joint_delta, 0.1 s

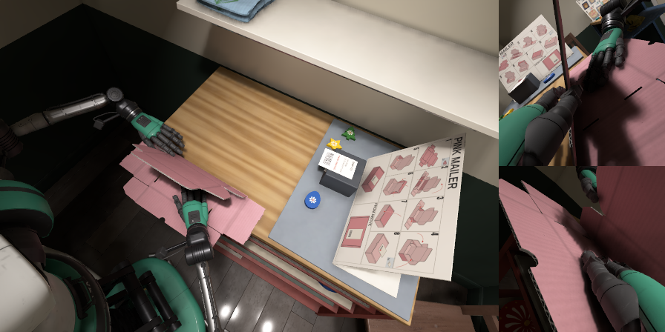R joints 43 31 -64 114 40 -38 4, 413 112 799, 17 37 -91, 38 83 40, 29, tips 55 104 74, 26 143 97, 4 153 102, -18 144 98, -40 121 87. L joints 5 76 -2 93 133 -69 -83, 446 353 860, 11 -33 -94, -30 89 -35, 29, tips 55 -103 74, 29 -145 95, 4 -151 105, -18 -145 97, -40 -123 85. Torso joints 206. Base. Camera 343 -215 1640, 35 36 -87, 78 -62 6

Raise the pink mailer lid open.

R508492491487505465504485t500500500i500497502m501484514r501492508l500502496 L561410485422529483465497t499499499i501503504m500497496r500500500l500500499
